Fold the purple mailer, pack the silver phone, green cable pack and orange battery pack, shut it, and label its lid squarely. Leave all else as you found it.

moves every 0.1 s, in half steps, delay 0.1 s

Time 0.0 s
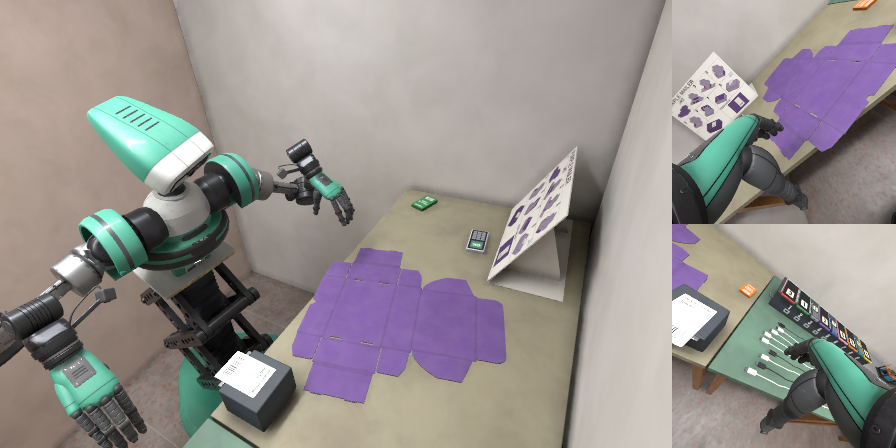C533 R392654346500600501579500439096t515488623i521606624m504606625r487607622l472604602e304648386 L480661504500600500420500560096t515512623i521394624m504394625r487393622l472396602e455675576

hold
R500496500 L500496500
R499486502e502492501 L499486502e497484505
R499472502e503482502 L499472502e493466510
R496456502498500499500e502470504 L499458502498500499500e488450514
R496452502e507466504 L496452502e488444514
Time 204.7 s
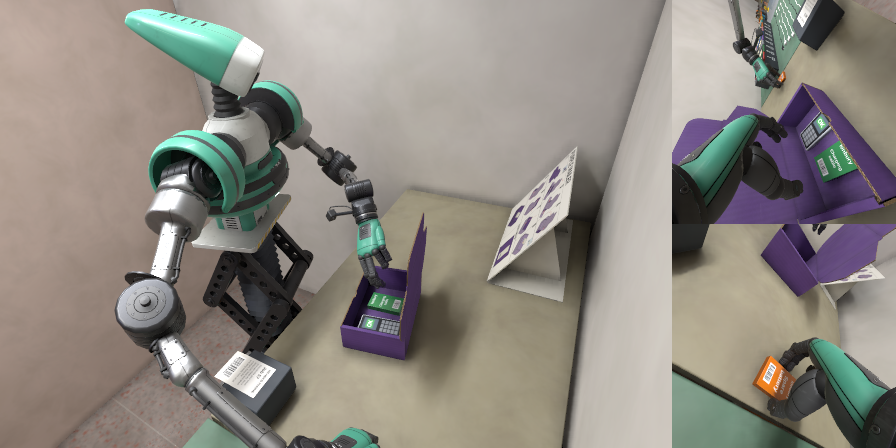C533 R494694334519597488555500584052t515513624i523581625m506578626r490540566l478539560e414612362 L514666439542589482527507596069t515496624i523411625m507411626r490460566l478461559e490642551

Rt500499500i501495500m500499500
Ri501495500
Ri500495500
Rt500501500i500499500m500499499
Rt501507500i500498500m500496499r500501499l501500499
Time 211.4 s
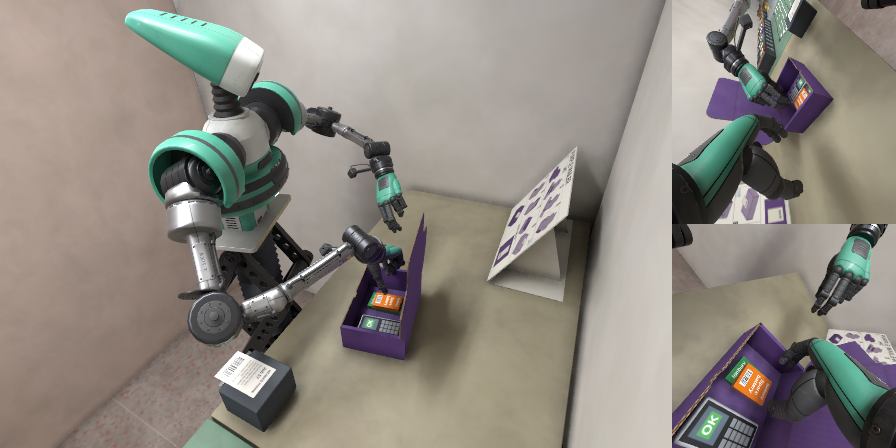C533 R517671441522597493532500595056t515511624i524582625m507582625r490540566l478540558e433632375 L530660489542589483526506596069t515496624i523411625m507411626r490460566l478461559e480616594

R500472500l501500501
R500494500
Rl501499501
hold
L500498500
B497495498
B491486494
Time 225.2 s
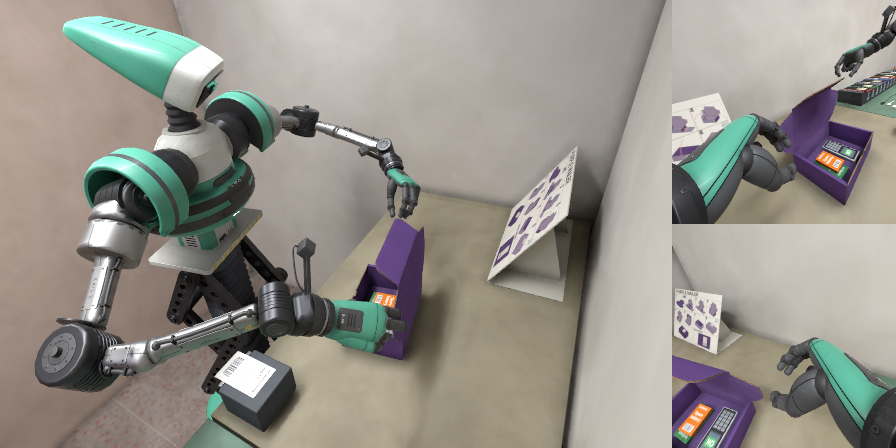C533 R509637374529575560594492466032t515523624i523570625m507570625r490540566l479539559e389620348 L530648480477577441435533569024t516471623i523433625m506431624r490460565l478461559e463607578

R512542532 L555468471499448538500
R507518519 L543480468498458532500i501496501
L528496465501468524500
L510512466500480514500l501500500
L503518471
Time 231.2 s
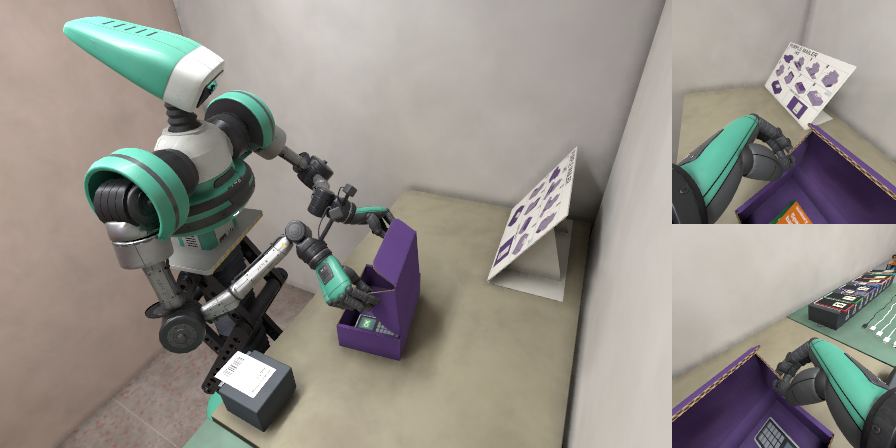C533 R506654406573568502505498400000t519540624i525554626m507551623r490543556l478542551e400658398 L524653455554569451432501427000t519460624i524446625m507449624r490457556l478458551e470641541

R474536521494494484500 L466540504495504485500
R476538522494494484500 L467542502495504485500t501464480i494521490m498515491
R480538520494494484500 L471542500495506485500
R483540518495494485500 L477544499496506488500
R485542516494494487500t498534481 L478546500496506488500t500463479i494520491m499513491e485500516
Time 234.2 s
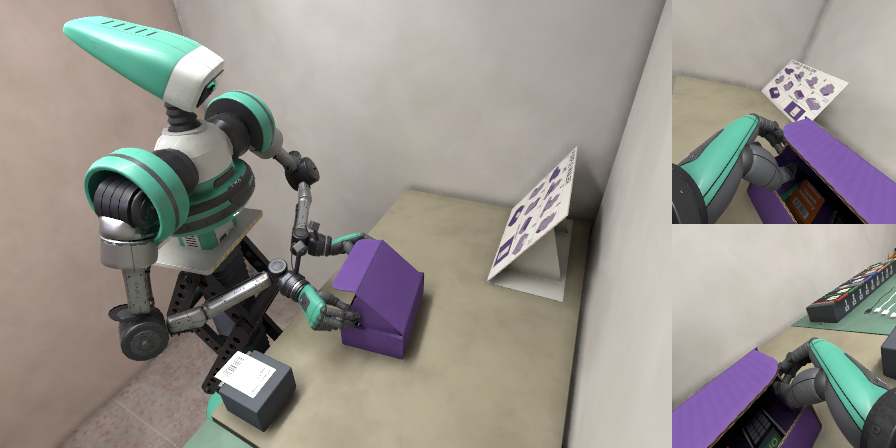C533 R495671411591542497503485401000t516538624i524554626m506551624r490543556l478542551e380656393 L512671458570543443432514428024t515472624i523430625m506435625r490459565l478460558e457644550

L470482516i500505500r500500501
L471482522e496490521
L477484528i500504500l501501501e498484528
L492486538497496498500t500507500i500496500m500493500e499480531
L511490548491492496500t500513500i500488500m500487500
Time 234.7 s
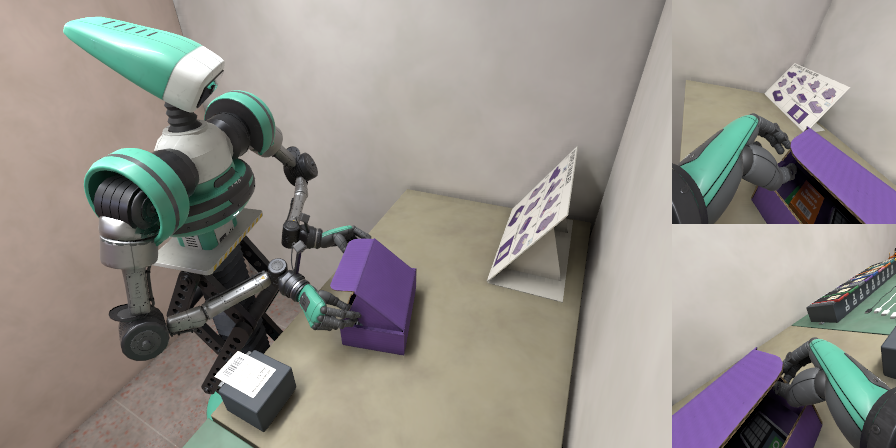C533 R495671411591542497504485401000t516538624i524554626m506551624r490543556l478542551e380656393 L505667464570543443432514428022t515472624i523435625m506435625r490459566l478461559e456642555

L533490560486488493500t500516500i500483500m500483500
L545486570481486492500
L553478561484494495500m500494500e490462548
L561468535496510499500e501454546
L567460501508528505500e521442540
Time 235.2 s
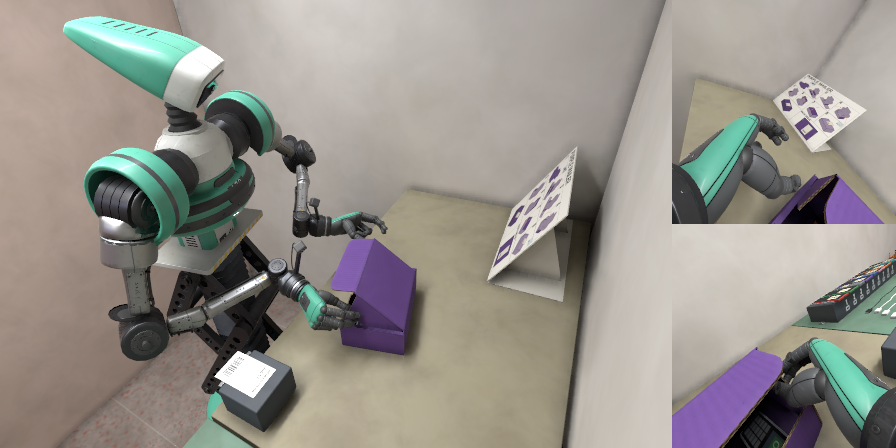C533 R495671411591542497504485401000t516538624i524554626m506551624r490543556l478542551e380656393 L515663478576533444438508422056t515489624i523418625m506417625r490459566l479461560e455635565

L569450471518544509500e540430534
L571446454524554511500e544428524
L572444445528558511500e545432515
L572444445528558511500e546438504
L573442443527558513500
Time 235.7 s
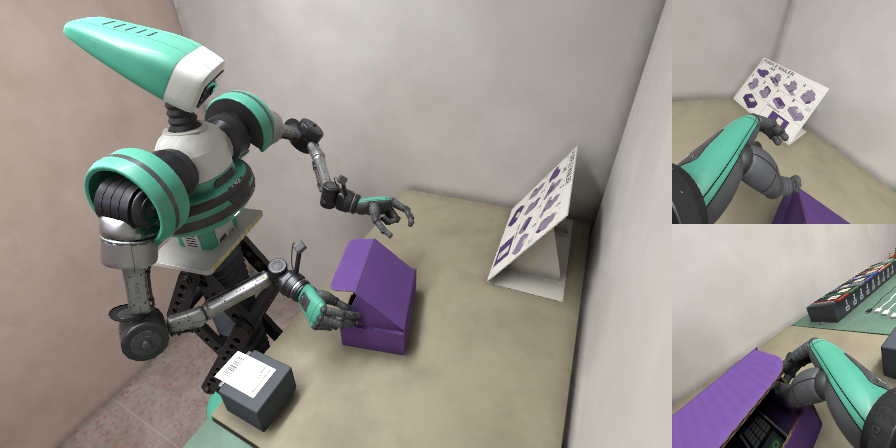C533 R495672411591542497504485401000t516538624i524554626m506551624r490543556l478542551e380656393 L531651468545550426412513455057t515489624i523417625m506417625r490459566l479461560e463619572

L566444443528558511500
L553448441531558511500
L524458442535554509500
L489472440538552508500
L459488439542550506500
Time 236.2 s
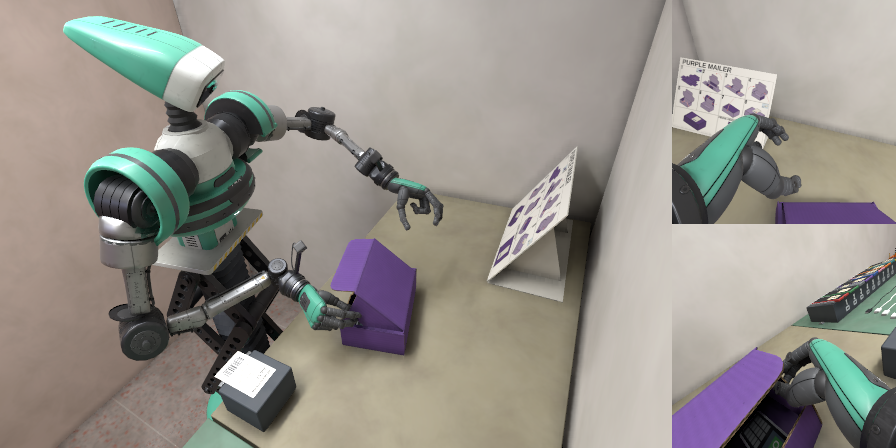C533 R495672411591542497504485401000t516538624i524554626m506551624r490543556l478542551e380656393 L541640454504572430401510504057t515489624i523417625m506417625r490459566l479461560e476608567

L439496440544548503500
L427500440547548502500
L423504439547548502500e551480430
L423504439546548504500
L424504441546546504500
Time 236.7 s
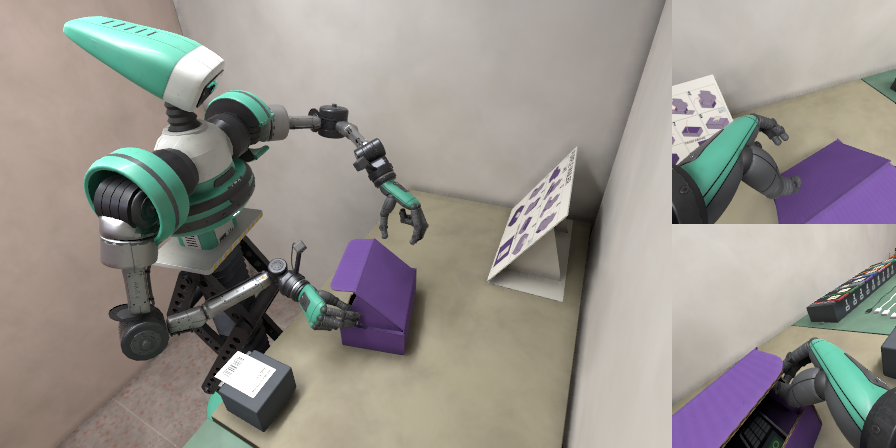C533 R495672411591542497504485401000t516538624i524554626m506551624r490543556l478542551e380656393 L523641441480592466411498546057t515489624i523417625m506417625r490459566l479461560e488602554

L425506443544544503500
L430510449539540502500
L442520462532532502500
L457530474521522502500
L472538489512512500500
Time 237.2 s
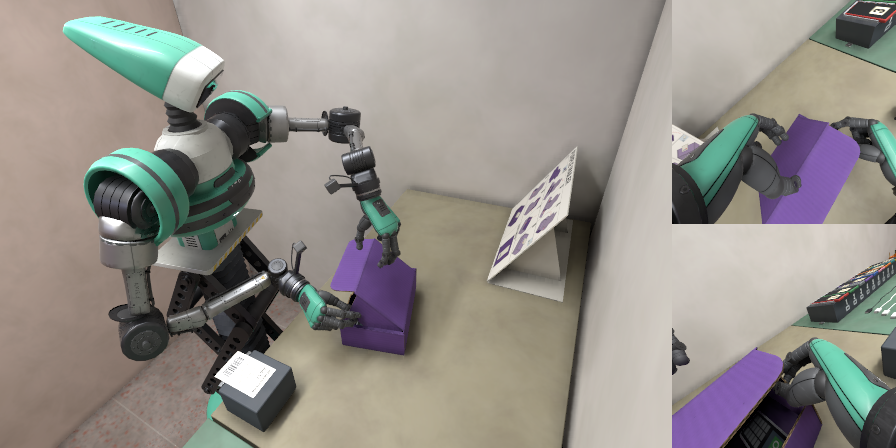C533 R495672411591542497504485401000t516538624i524554626m506551624r490543556l478542551e380656393 L506644431474596506431477569057t515489624i523417625m506417625r490459566l479461560e498599532

L484536499
L492528504
hold
L500502500
hold
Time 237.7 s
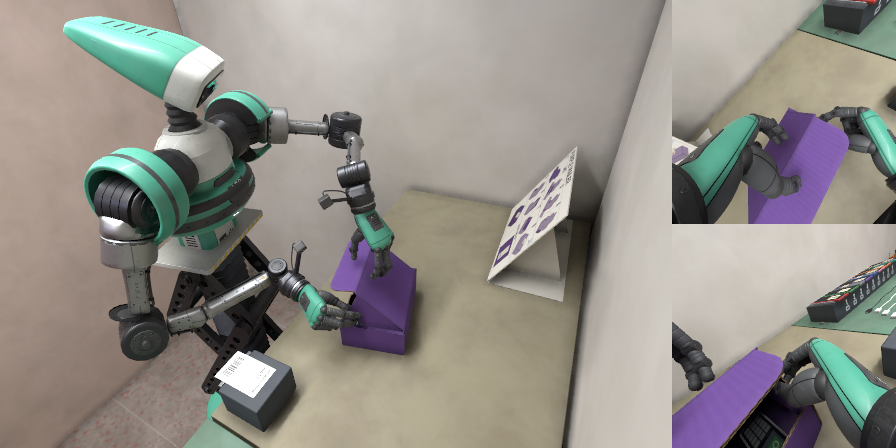C533 R495672411591542497504485401000t516538624i524554626m506551624r490543556l478542551e380656393 L503651431474596510434475570057t515489624i523417625m506417625r490459566l479461560e498602529

hold
L497500505500494500500
L491502511500490500500e500494507
L486504515501486503500
Rt496507498i499495499 L486504515501488503500
Rt499502499i500498499 L492502509502492501500
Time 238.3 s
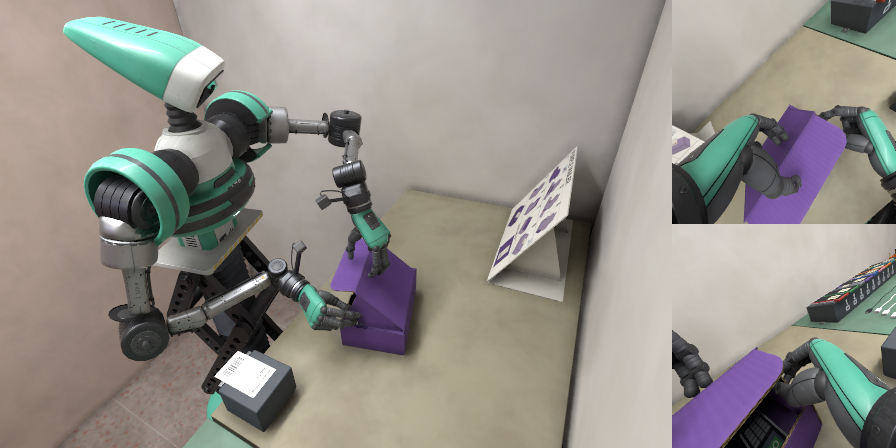C533 R495672411591542497504485401000t516538624i524554626m506551624r490543556l478542551e380656393 L501651432472596508429474565057t515489624i523417625m506417625r490459566l479461560e498601531

Rt500499500i500501500m500501500
Rt500499500m500502500 L500500500500498500500
Rt499498500i500502500m500503500
Rt499498500i500502500m500503500
Rt499494499i500506499m500507500r500499501l500499501
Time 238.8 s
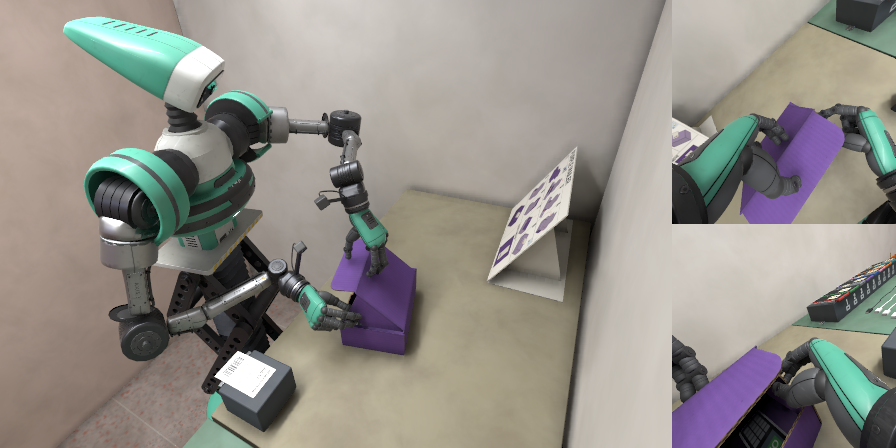C533 R495672411590543497504485401004t517536625i525557626m506553624r490543556l478542551e380656393 L500652433472596508427474563057t515489624i523417625m506417625r490459566l479461560e497601531

Rt499492500i500511499m500511501r500499502l500500503
Rt499494500i499508500r500498506l500499503 Li501500500
Ri499504500r500499504l501498506
Rm500502500
R489494502r500500502l500500503 L500500500
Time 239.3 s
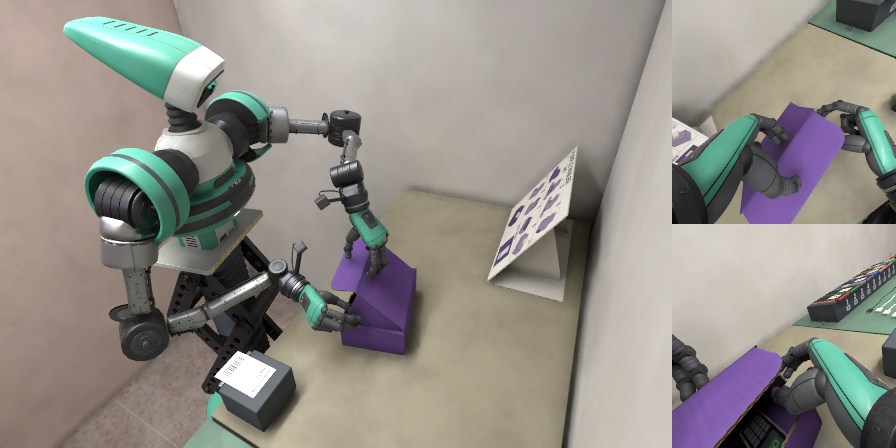C533 R495672411590543498504485401022t515529624i524566625m506565625r490541561l478540556e380656393 L500652433472596508427474563057t515489624i524417625m506417625r490459566l479461560e497601532

R478488505l500500502
R467484507r500500502e479492488
R465482506r500500502
R463484497r500500502l501500501
R468486484500498500500t500497500i500503500m500503500r500500502
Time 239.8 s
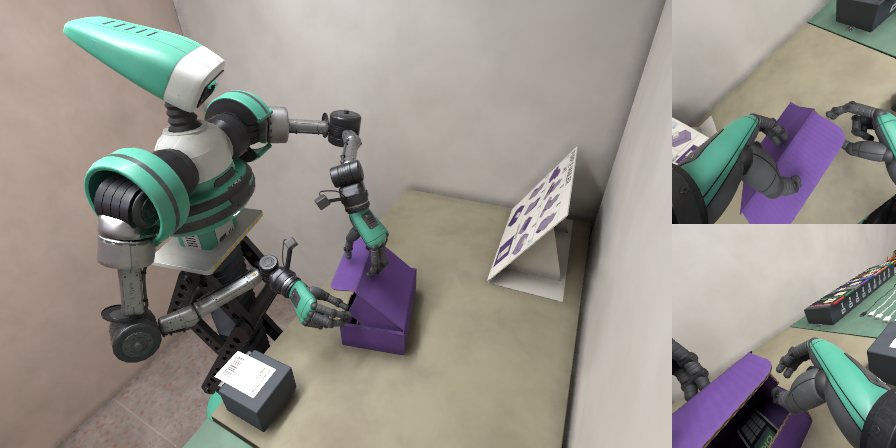C533 R489669412590543498504485401022t515528624i524566625m506565625r490541564l478539559e376655391 L500652433472596508427474563057t515489624i524417625m506417625r490459566l479461560e497601531

R476490460500492500500t500496500i500504500m500504500r500500502 Li499500500
R485496440501482503500
R497498424499470509500e474432390
R512492419496462514500e489412375
R539486437489454517500e514414387
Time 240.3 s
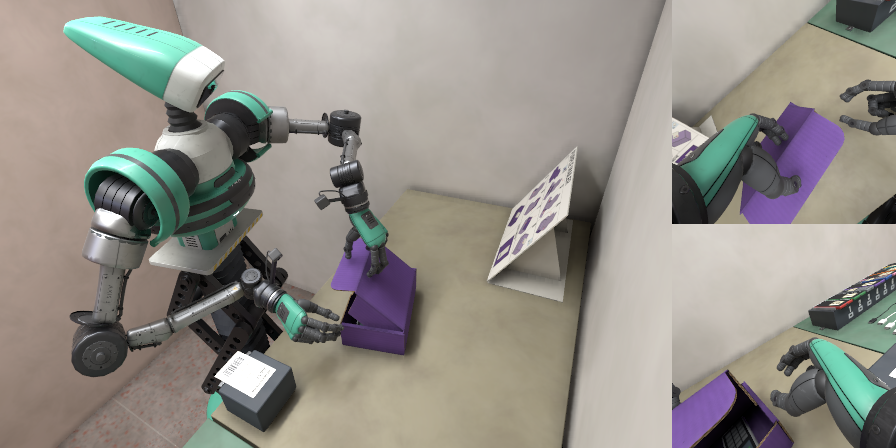C533 R485667400588546511520486403030t515524624i524569625m506569625r490541566l479539560e368646376 L500652433472596507427474563058t515489624i523417625m506417625r490459566l479461560e497601531

R561484461483450522500e538428410
R580484483478446526500e562444428
R589482492477444528500 Li501501500
R593482497477444528500
R594482499476444530500
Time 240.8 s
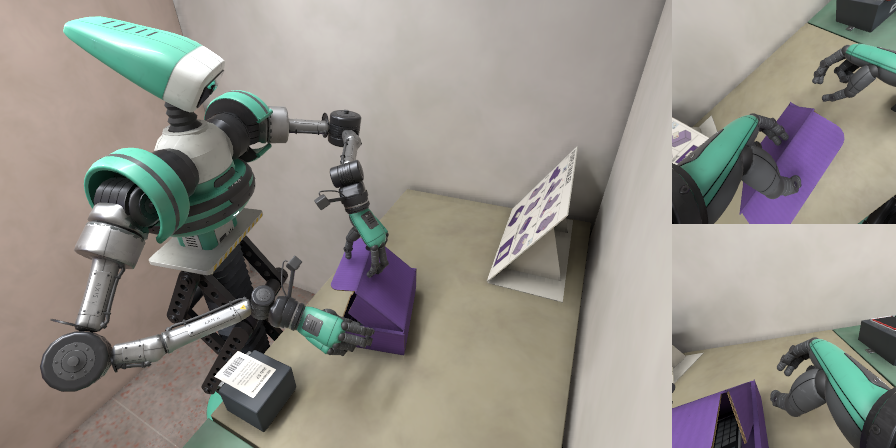C533 R501665394566566537563480425030t515524624i524570625m506569625r490541566l479539560e379629354 L500652433472596507427474563058t515489624i524416625m506417625r490459566l479461560e497601531

R593482501476442530500
R590482504475442527500
R581488512475442520500
R568494523475440512500 Li500502501
R551502536476438503500
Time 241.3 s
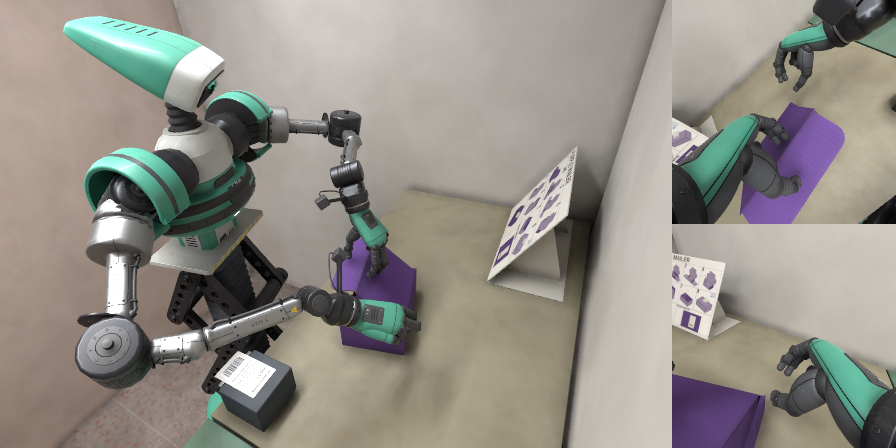C533 R521662395530584544593484467030t515524624i524570625m506569625r490541566l479539560e403618348 L500652433472596508427474563058t515489624i524417625m506417625r490459566l479461560e497601531

R538508544477436495500
R527514549481436490500
R525514550482436488500
R524514551482436488500 Li500501499
R524514551482434488500
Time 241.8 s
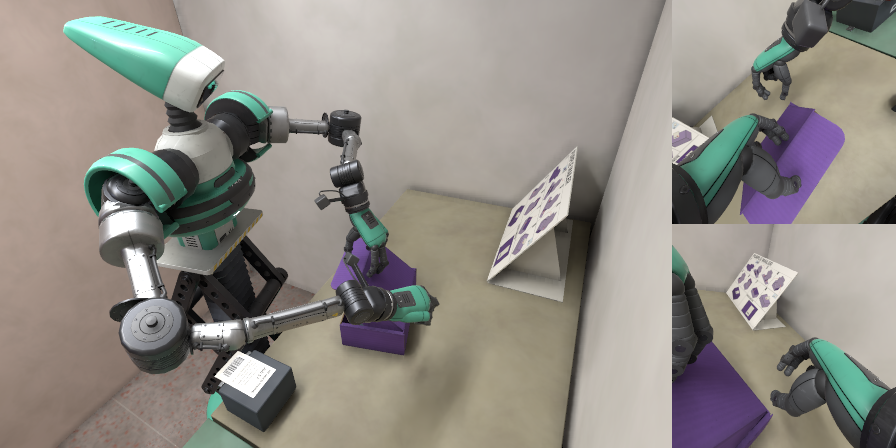C533 R529665405513591540595477522030t515524624i524570625m506569625r490541566l479539560e421613351 L500651433472596507427474563057t515489624i524417626m506417625r490459566l479461560e497601532

R522514550482436488500
R522512550483436486500
R522512550481436485500
R522514550480438487500
R516528544483446489500
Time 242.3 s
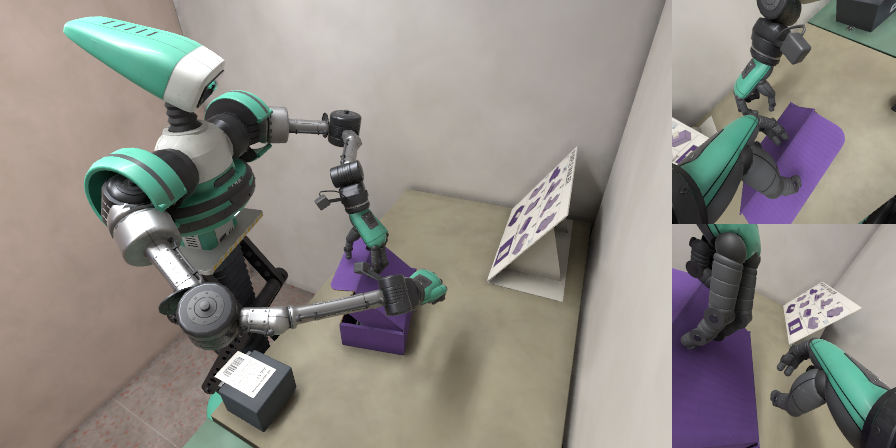C533 R535668416504595529566475571030t515524624i524570625m506569625r490541566l479539560e436618364 L500652433472596508427474563057t515489624i524417625m506417625r490459566l479461560e497601531

R509540537487456491500
R495554526492470495500 Li499501500
R486558517495484497500
R481548507497494498500
R485530505
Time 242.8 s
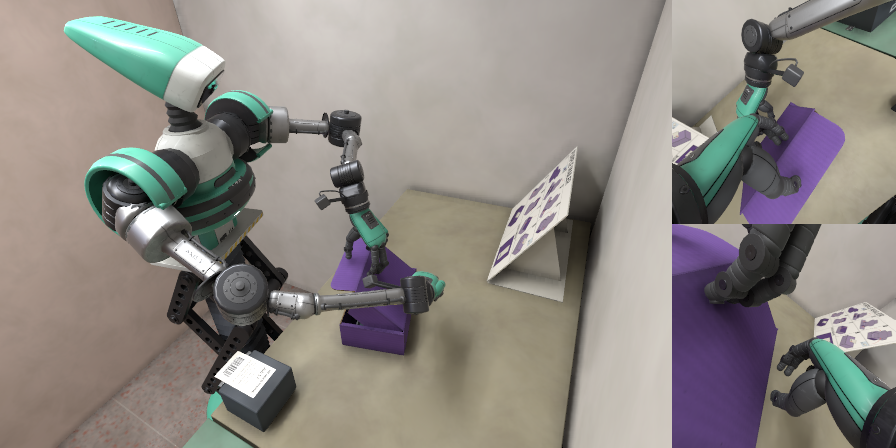C533 R535680423502597522542479588030t515524624i524570625m506569625r490541566l479539560e447620378 L500652433472596508427474563057t515489624i523417625m506417625r490459566l479461560e497601531

R490514501
hold
Li501501500
hold
hold
L494506501495498478500m500501500
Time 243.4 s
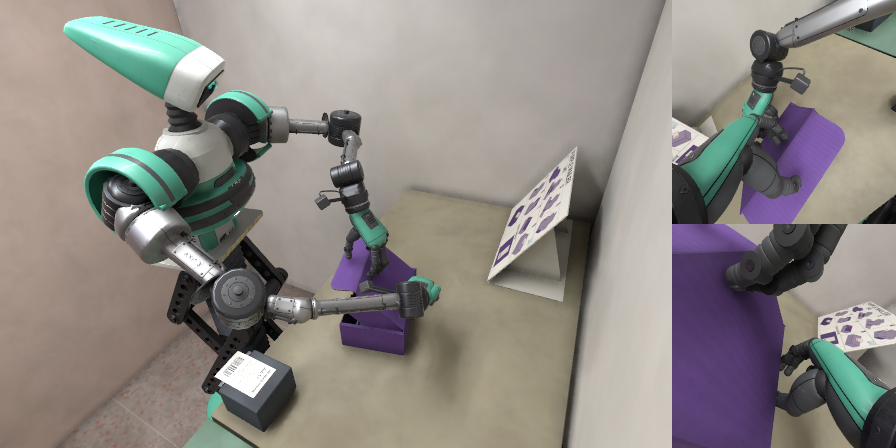C533 R533683424503598521541479589030t515524624i524570625m506569625r490541566l479539560e445622378 L500652433472596508427474563057t515489624i524417625m506417625r490459566l479461560e497601531

R498500503 L491514503491496456500t500499500m500501500
R497498505 L488516504490494450500i500501500
L490518501490492457500
R498500503 L495518497490492465500t500494500i500503500m500502500l500500499
R499500502 L498520496491492470500t501492500i500504500m500503500r500500497l500500498
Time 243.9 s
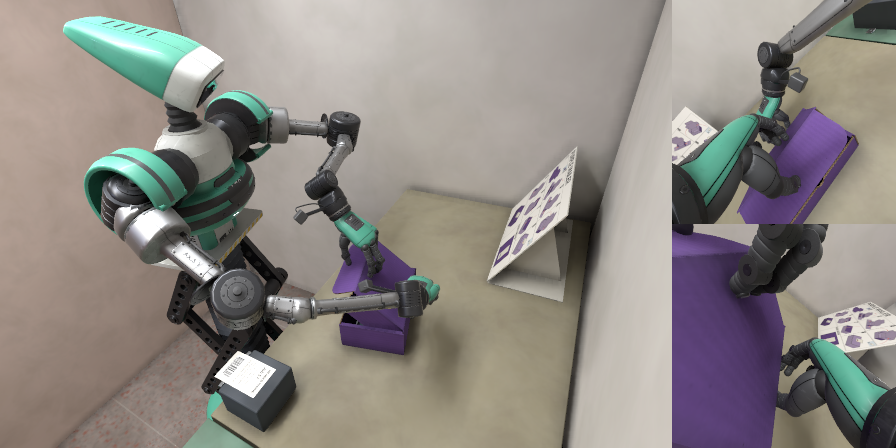C533 R533682424503598521541479589030t514524624i523570625m506569625r490541566l479539560e445622378 L500655433503600500420503560056t514489624i524418625m506418625r490459566l479461560e496603533

L501520496492490476500t501491500m500503500l500500497
L502522494493490481500t501492500i500503500m500503500r500500497
Rt501501500 L507524493494490487500t501492499i500503500m500503499r500500498l500499498e499514483
Ri501500501 L513528492496490492500
Rt502501500 L517528492497492498500t502494500i500501500m500501500l501500500
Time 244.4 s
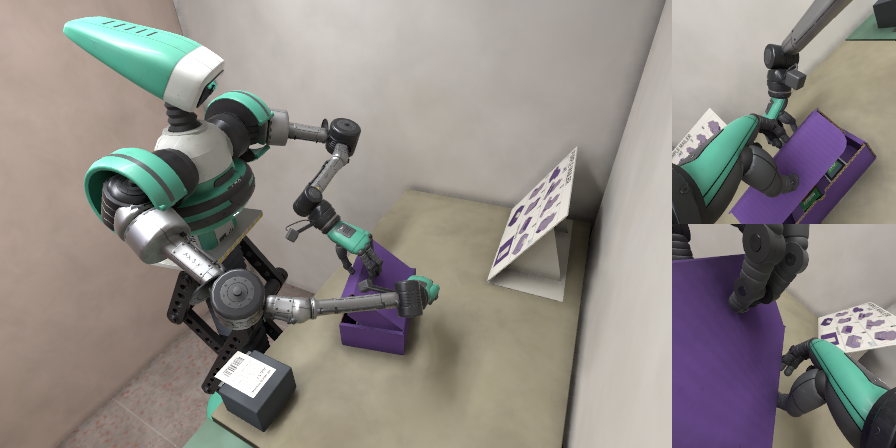C533 R533683424503598522541479589031t514524624i523569625m506569625r490541566l479539560e445623378 L501659432520598494418520553049t513486624i524422625m506423625r490459562l478460556e496608531

L516528494500494500500t502497500i500499500m500499501r500500502l500500502
L511526495499496497500t503499500i500498500m500498501r500500504
Rt502501500 L504524498498498492500t503499500r500501503l500500502
L500518500r500500502l500500502
Rt502501500 Lt502495501m500499500
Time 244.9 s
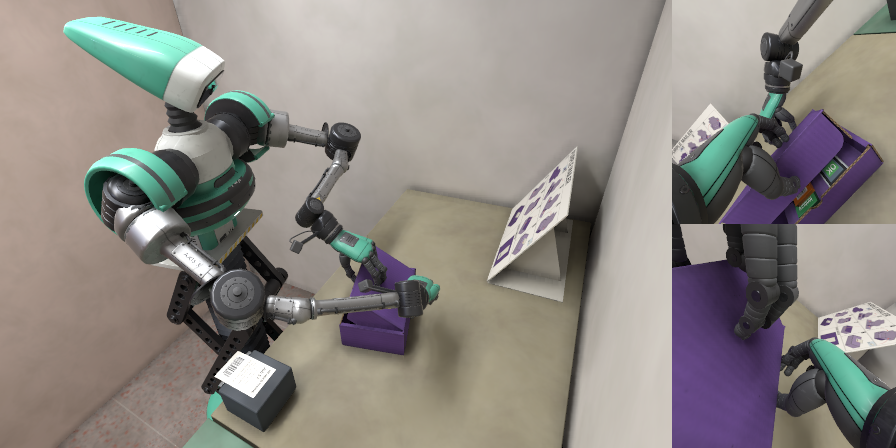C533 R533682424503598522541479589030t514524624i524569626m506569625r490541566l479539560e445623378 L503665431524597494417523550054t514490624i524421625m506421625r490460565l478460558e495611528

Rt503501500i500500499
Lt501494500i500501500m500502499
Lt501490499i500503500m500504499r500500498l501500499
L500508500499500494500r500500497l501500498
L493516500496500488500i500503500
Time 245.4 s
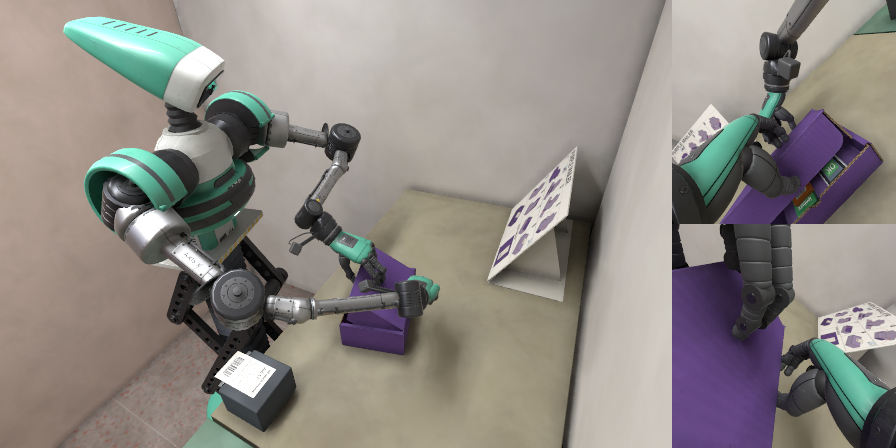C533 R533682424503598522541479589030t515524624i524569625m506569625r490541566l479539560e445623378 L503665431524597494417524550051t514488624i524421625m506423624r490460565l479460559e495612528

L487522501495500485500t501493500r500499498l500500498
L486524503495500485500r500499498l500500498
L486522503497500486500r500499498l500500498
L483522503497500486500r500500497l500500498
L478518505t501496500i500503500m500501500l500499498e496510492
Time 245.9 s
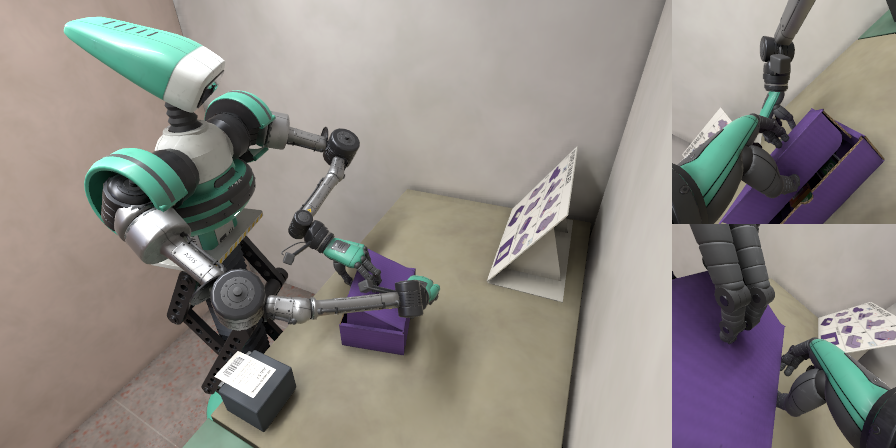C533 R533683424503598522541479589030t515524624i524569625m506569625r490541566l479539560e445623378 L501669432536593490420536549051t514487624i524420625m506423625r490459561l479460556e493615528

Rt502502500 L468514508503502507500t501497500i500503500e498504496
L470510506505502518500e499500502
Rt499500500 L480512506506500523500t500493499i499507499m500505499e499500504
Rt498499500 L492510502506500523500t500492499i499505499
L496512502508500524500i500505500m500504500r500500501
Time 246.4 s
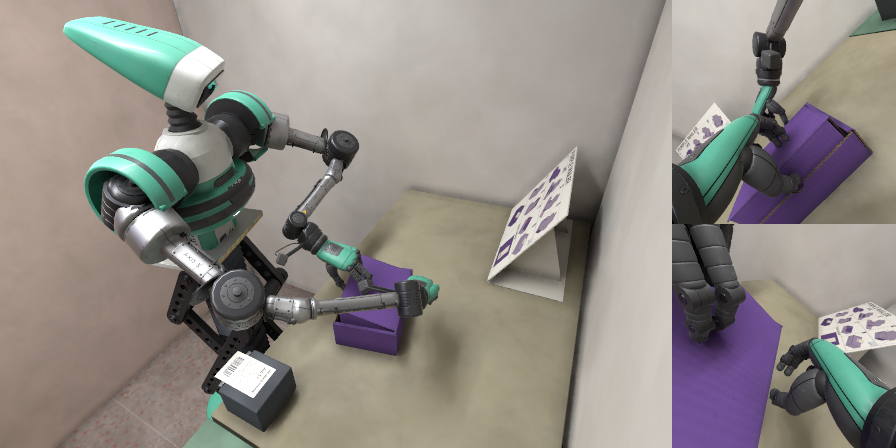C533 R533683424503598522541479589029t517526624i524569625m506569625r490541566l479539560e445623378 L495672433528596492418528549050t515486624i524420625m506422625r490459560l478459554e493617528

L497512501507500526500t500494500i500505500m500504500r500499500
L496514502509500530500
L496514502509500530500t500497500r499499499
L499512502508500524500m500503500
L500510500503500517500t500502500i500501500m500497500r500500501l500500501
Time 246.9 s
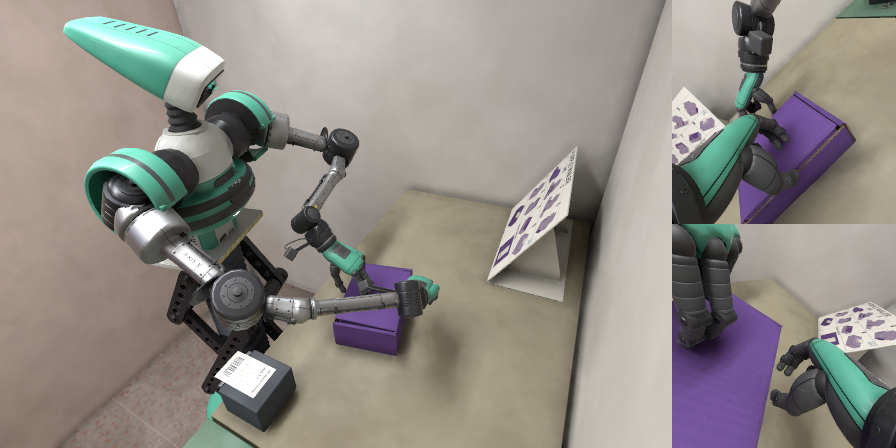C533 R533683424503598522541479589030t515525624i524569625m506569625r490541566l479539560e445623377 L493675433506600499414506551042t516481624i524422625m506426625r490458559l478459554e493616529

L500510500t499505500i500498500m500494500r500501504l500501503
L499508502
Li500497500
L500502500t500502500r500500502l500500502
Lr500500502
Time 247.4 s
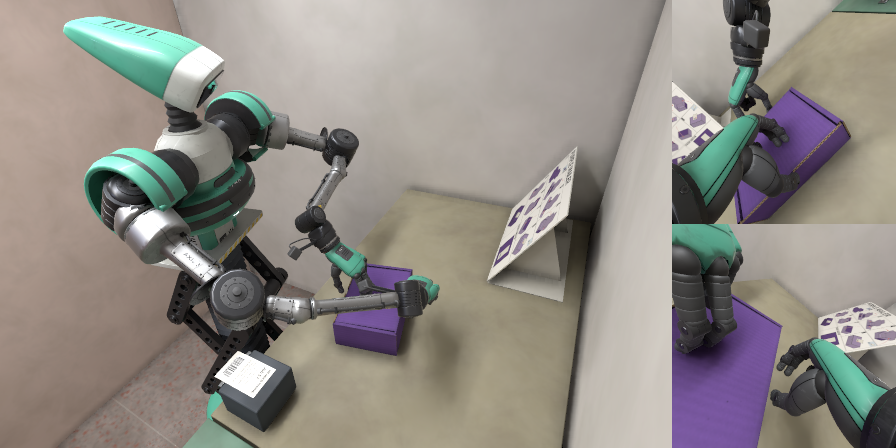C533 R533682424503598522541479589030t515525624i524569625m506569625r490541566l479539560e445623378 L493676434501600499414501551050t515485624i523421625m506420625r490459564l478460558e493616529

Li501498501r500500502
Ll501500501
R500498500 L500498500r500501501
R503482499 L502480501e506486499
R507462497e504480486 L504458505l500501501e508476505
R511444495e507472483 L513440520i500501499e508466524
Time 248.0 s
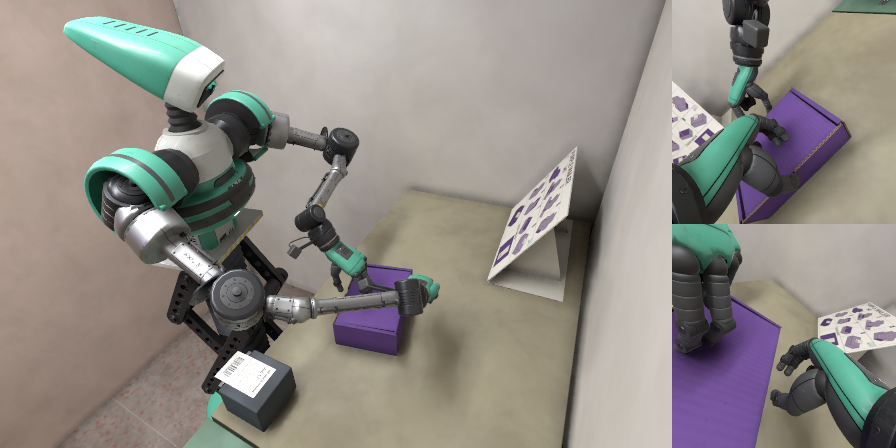C533 R533681424503598522541479589030t515525624i524569625m506569625r490541566l479539560e445622377 L493674434501600500414501551051t515486624i524419626m506420625r490460566l479460559e493615529

R511436495 L522440539
R511438498 L536450565
R508448498 L543464584
R506470499 L547474593
L546480590e463460596
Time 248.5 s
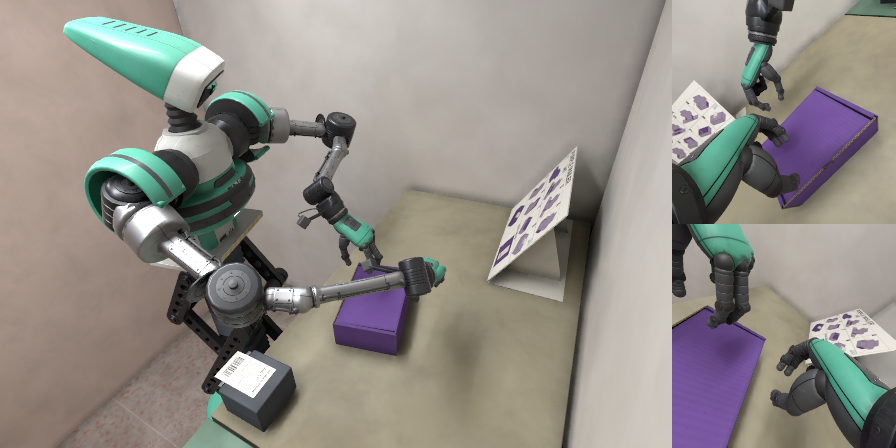C533 R535667423503598522541479589030t515525624i524569625m506569625r490541566l479539560e446616374 L500662448501600500414501551051t515486624i524420625m506420625r490460566l478461560e493607543

L540484577
L533486560
L516492534
L506496513
hold
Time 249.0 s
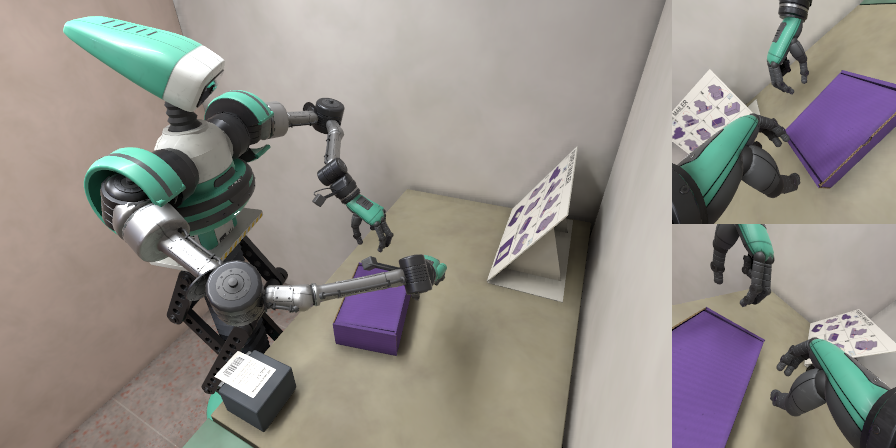C533 R536666423503598522541479589030t515525624i524569625m506569625r490541566l479539560e447615374 L508659463501600500414501551051t515486624i524420625m506420625r490460566l478461560e484600561

hold
hold
L500500500
B499501494
B498502483
B495503470
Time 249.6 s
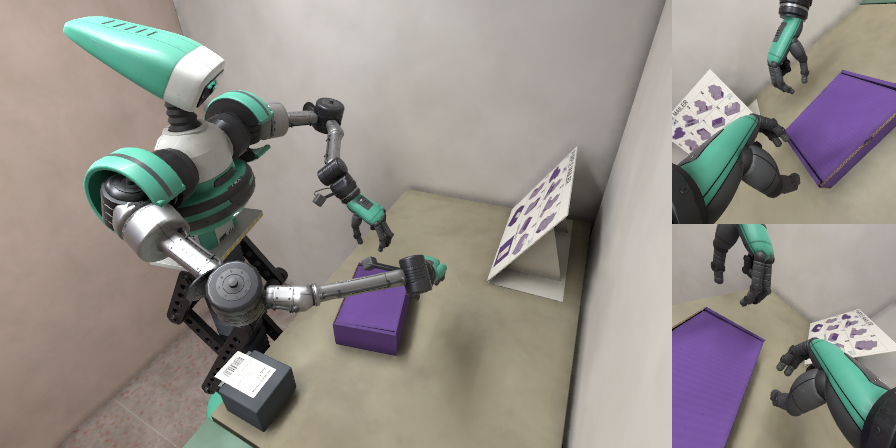C533 R535666423503598522542479588030t515525624i524569625m506569625r490541566l479539560e446615374 L508659462501600500414501551051t515486624i524420625m506420625r490460566l478461560e485600561

B493504458
B491506447
B490507437
B489508429
B488508423
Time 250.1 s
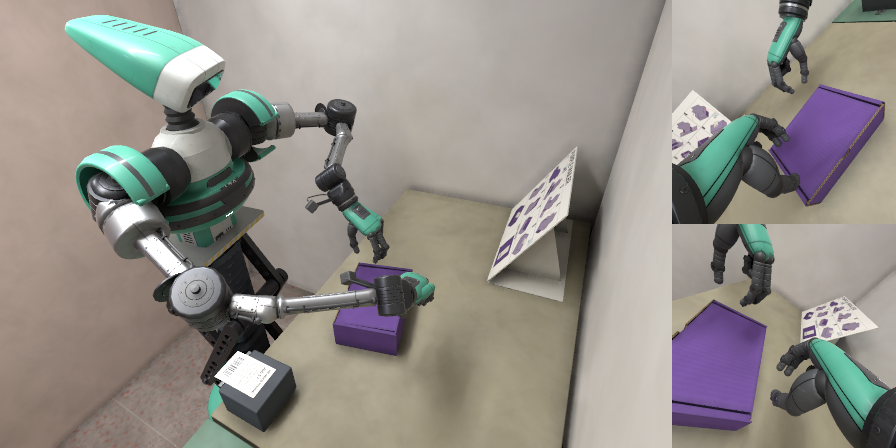C533 R525666407506598521555479581030t515525624i524569625m506569625r490541566l479539560e429615372 L504659450501600500423501564051t515486624i524420625m506420625r490460566l478461560e496600551

B487509418
B487509416
B487510415
B487509417
B487509420
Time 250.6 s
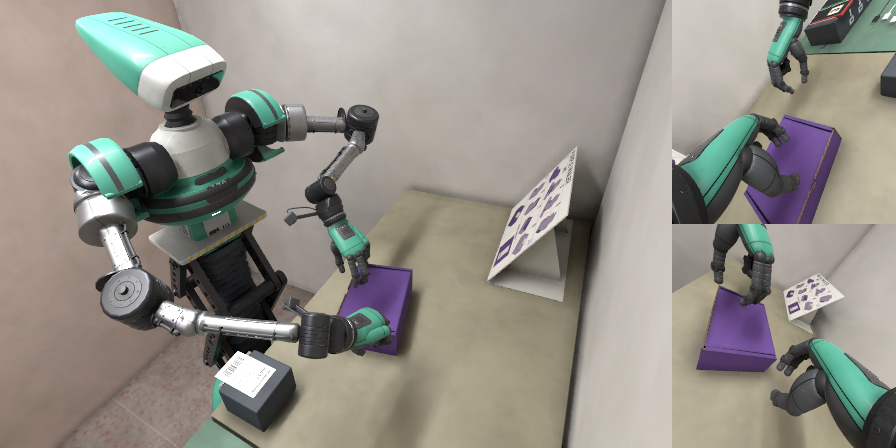C533 R499666383512598519575479563030t515525624i524569625m506569625r490541566l479539560e398615376 L491659430501600499444501583051t515486624i524420625m506420625r490460566l478461560e512600529

B489508426
B490507433
B491506443
B492505453
B494504465
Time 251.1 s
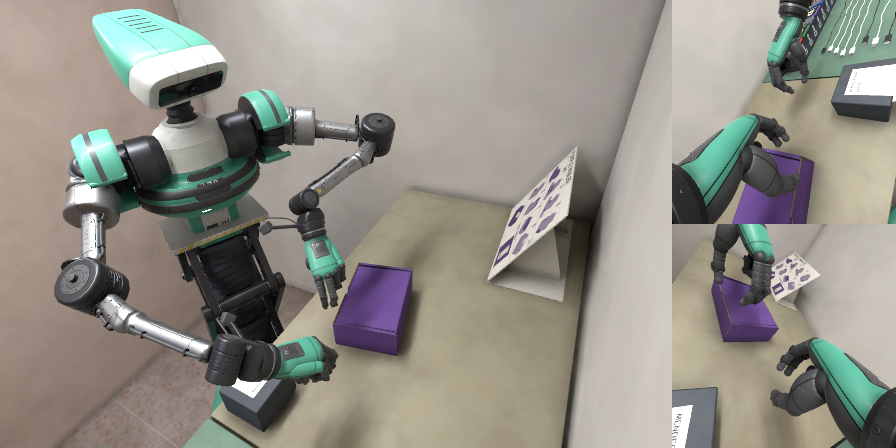C533 R472666368516598515588479542030t515525624i524569625m506569625r490541566l479539560e372615386 L476659416501600499466501594051t515486624i524420625m506420625r490460566l478461560e520600507

B497502477
hold
hold
hold
hold
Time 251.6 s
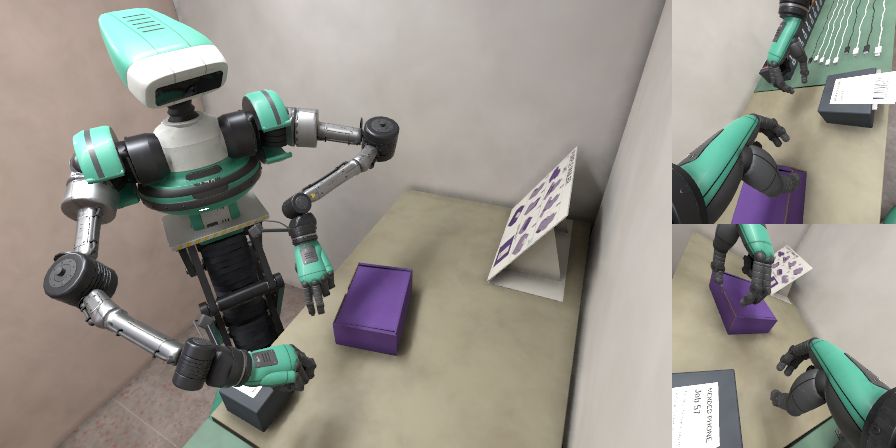C533 R464666365517598514591479536030t515525624i524569625m506569625r490541566l479539560e366615390 L471659412501600499472501596051t515486624i524420625m506420625r490460566l478461560e521600500

hold
R480498513498510492500t500502500i500498500m500498500
R455498525497520483500t500503500i499500500m500499500
R426500540494532472500t500508498i499497499m500497499r500500498l500500498
R413498553494538465500t500501500i500501500m500499500r500499500l500499500
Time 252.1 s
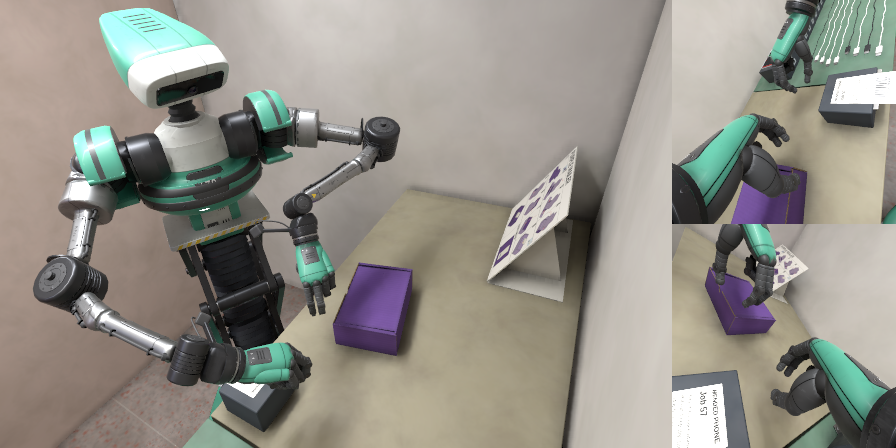C533 R461666367522597511592475530027t515526624i524568625m506568625r490541566l479539560e356618390 L472659412501600499472501596051t515486624i524420625m506420625r490460566l478461560e521600500

R402500562495542461500t500505499i500498500m500497499r500500499l500500499e320510551
R404498566495540461500t500497501i501501501m500500501r500500501l500500501e339490559
R415500559496536466500t500501500m500499500
R430502548497532472500t500496501i500499501m500501501
R439504541496528473500i500499500
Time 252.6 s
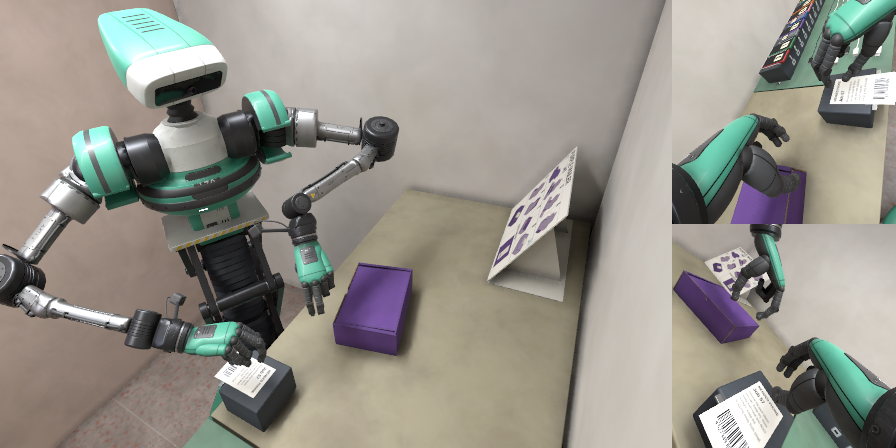C533 R439665381551586495586449502023t515529624i524568625m506566625r490540565l479539559e316619402 L471659412501600499472501596051t515486624i524420625m506420625r490460566l478461560e521600500

R430510545495530471500e431472546
R414516551496538466500e434474553
R405522550495542463500
R408526545495540463500
R435530529494532470500
